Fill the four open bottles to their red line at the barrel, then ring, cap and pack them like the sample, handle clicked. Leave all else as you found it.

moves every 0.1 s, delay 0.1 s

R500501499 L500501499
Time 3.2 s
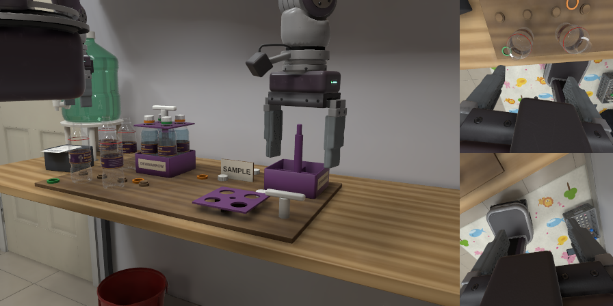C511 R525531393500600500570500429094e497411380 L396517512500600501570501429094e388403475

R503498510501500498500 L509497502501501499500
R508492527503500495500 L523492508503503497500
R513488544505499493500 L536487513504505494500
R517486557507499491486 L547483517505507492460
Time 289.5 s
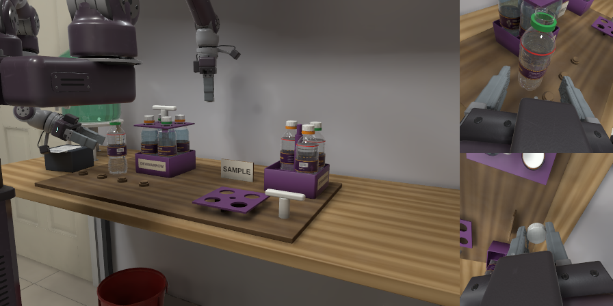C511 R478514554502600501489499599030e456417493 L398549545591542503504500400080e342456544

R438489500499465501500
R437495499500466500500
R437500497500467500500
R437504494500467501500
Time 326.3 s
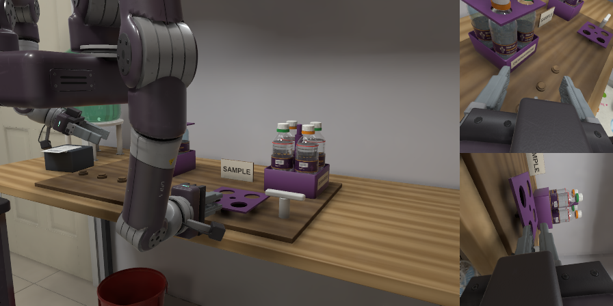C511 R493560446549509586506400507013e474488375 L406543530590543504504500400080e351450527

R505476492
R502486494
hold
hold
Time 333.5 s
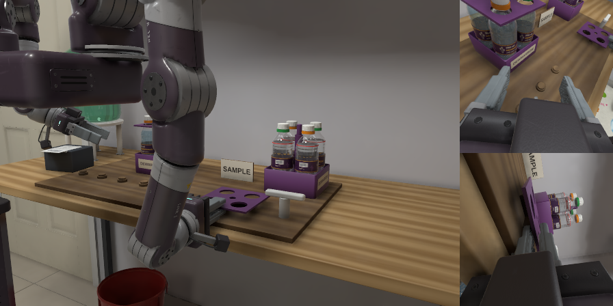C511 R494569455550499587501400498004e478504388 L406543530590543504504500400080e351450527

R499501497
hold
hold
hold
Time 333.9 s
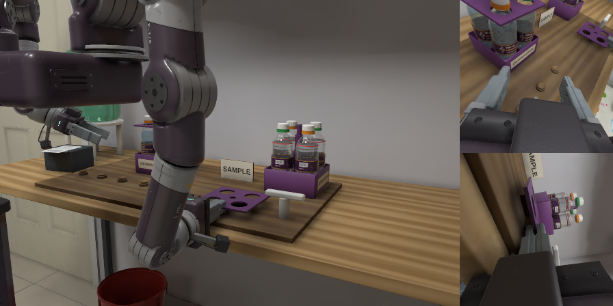C511 R494569455550499587501400498004e478504388 L406543530590543504504500400080e351450527

hold
R498491496
R497483496
R497480497501500499500
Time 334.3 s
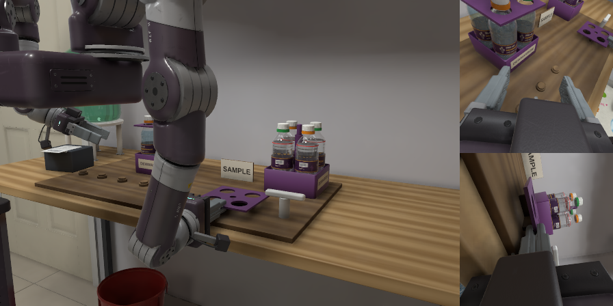C511 R494566455550499587502400498004e479501387 L406543530590543504504500400080e351450527

R498479497
R499478497
R501476499
R506469503
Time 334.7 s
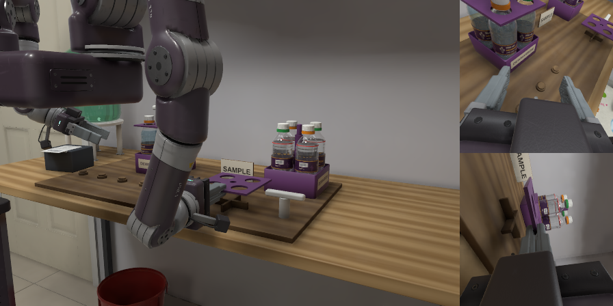C511 R494557455550499587501400498004e482492386 L406543530590542504504500400080e351450527

R511461506
R514455508
R515452510
R515451510
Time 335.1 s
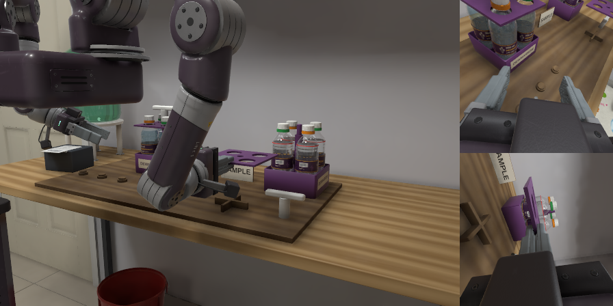C511 R500539459550500587502400499004e492473396 L406543530590543504504500400080e351450527

R515453509
R513459507
R510467505501500499500
R505482501e513485524
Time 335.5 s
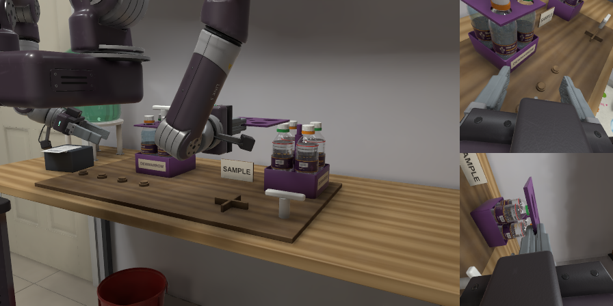C511 R507520464550500587501400499004e496454406 L406543530590542504504500400080e351450527

R502494498501500499500
hold
hold
hold
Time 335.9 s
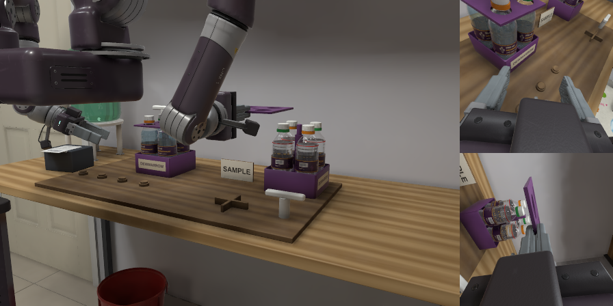C511 R508517465550499587500400498004e498453407 L406543530590543504504500400080e351450527

hold
hold
R499501496
hold
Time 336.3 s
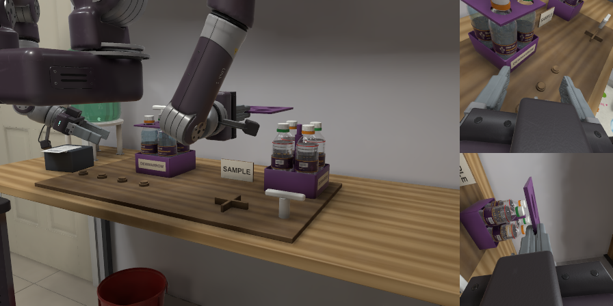C511 R508517465550499587500400499004e498453407 L406543530590543504504500400080e351450527

hold
R513503507
R528504520
R539504531
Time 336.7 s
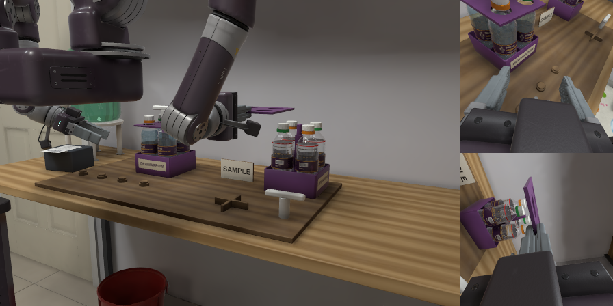C511 R512518468550499587500400498004e500453414 L406543529590543504504500400080e351450527

R544504536
R546503537
R543504534
R532510525500500501500
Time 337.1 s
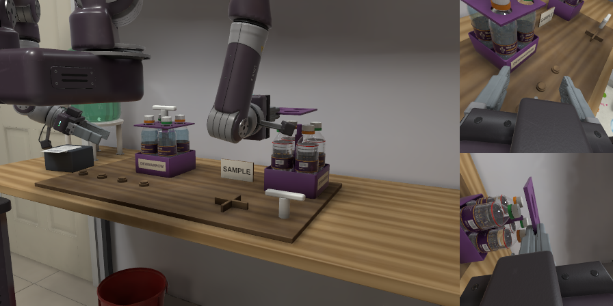C511 R531520484549499587500400498004e504452431 L406543530590543504504500400080e351450527

R520515514
R509511505
R502504500
hold
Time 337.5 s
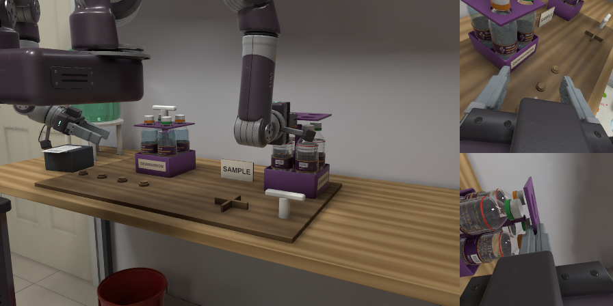C511 R539525490549499587501400498004e505456434 L406543530590543504504500400080e351450527

hold
R500501499
R500503500
R500505500
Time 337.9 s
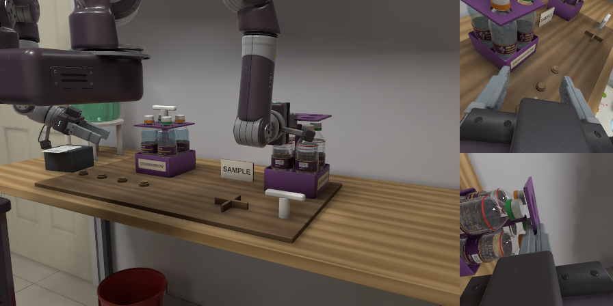C511 R539525490549499587501400499004e505457434 L406543530590543504504500400080e351450527

R500505500
R500505500500499500500
R500505500
R500506499
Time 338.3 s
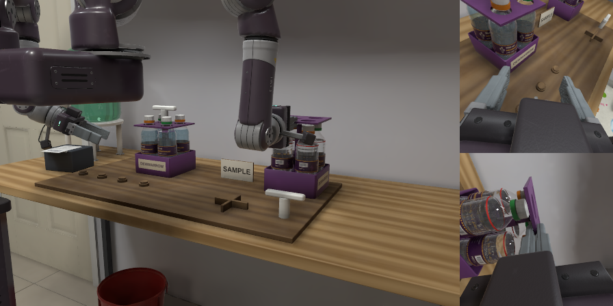C511 R539527491548499588501400498004e505459435 L406543530590543504504500400080e351450527

R500506499
R500506499
R499506498
R499506498
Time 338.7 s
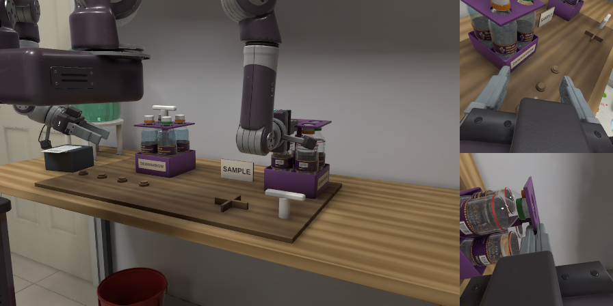C511 R540530491548499588501400498004e506461435 L406543530590543504504500400080e351450527

R499505498
R499505498
R499506498
R499506498
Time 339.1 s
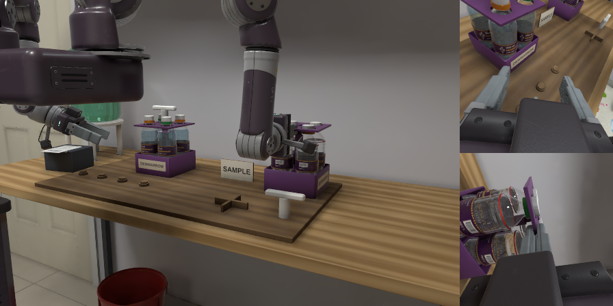C511 R539532491548499588501400498004e506464435 L406543530590543504504500400080e351450527

R499506498
R499506499
R499506499
R499506498
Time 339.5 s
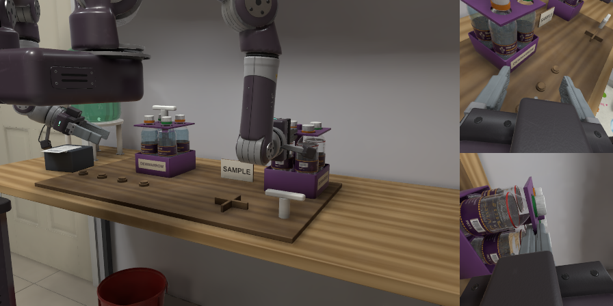C511 R539535491548499588501400498004e506466435 L406543530590543504504500400080e351450527

R499506498
R500504498
hold
hold
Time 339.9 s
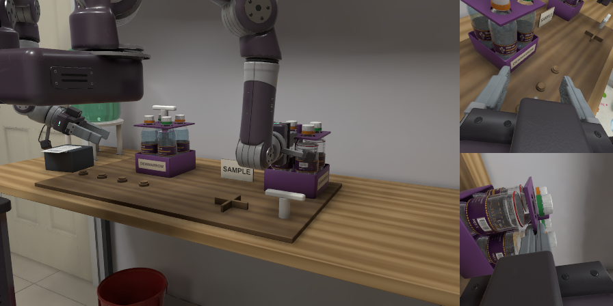C511 R540537491548499588501400498004e506468435 L406543530590543504504500400080e351450527

R499500499499500500510
R499500499499500500509
hold
hold
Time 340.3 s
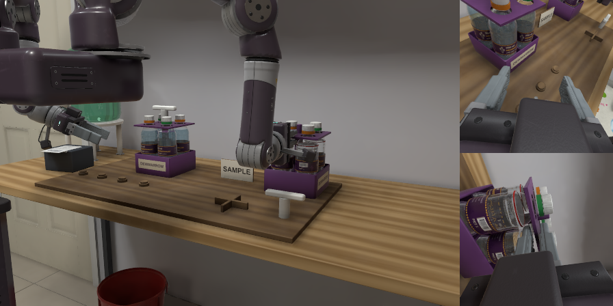C511 R539536491548500588501400499013e506468435 L406543530590543504504500400080e351450527

R499501497
R494501489
R488500478
R490500481
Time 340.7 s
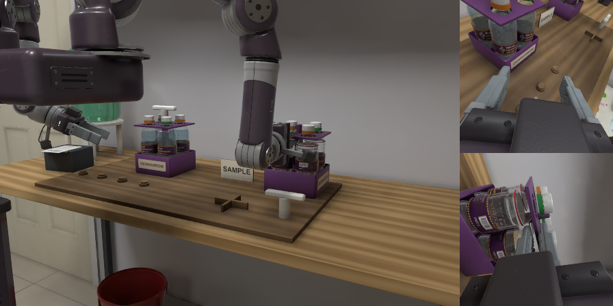C511 R538537488548500588501400499013e506467431 L406543530590543504504500400080e351450527

Re490505500
R499501498e483505502
Re482505503 L499501500
R499500498500500500531e483505503
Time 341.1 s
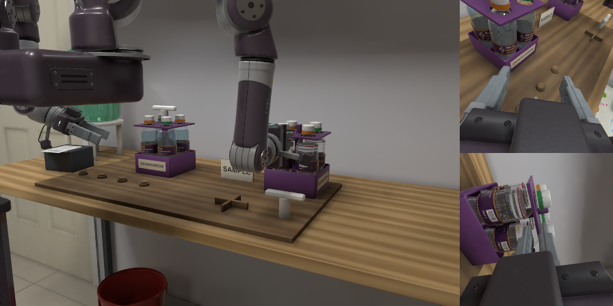C511 R536537485548500588501400499013e500468429 L406543530590543504504500400080e351450527

R497496493e488500500
R493490486
R495481486498501500500
R500471491496501499500
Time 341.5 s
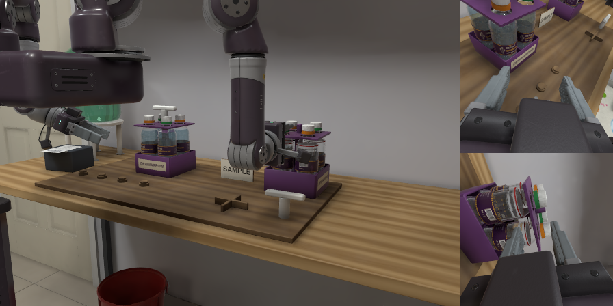C511 R534534481549500587501400500044e496463425 L406543530590543504504500400080e351450527

R508473492491503499500
R515485488484505500500
R524504480475508501500
R530521472466511501500
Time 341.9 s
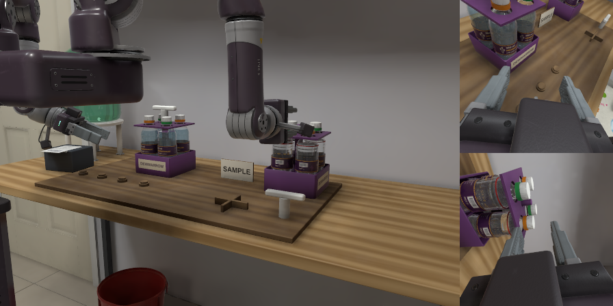C511 R539525477554517583502402519044e493446423 L406543530590542504504500400080e351450527

R529533463460512504500
R524539455455512509500
R509539450456511516500
R492536446459510523500
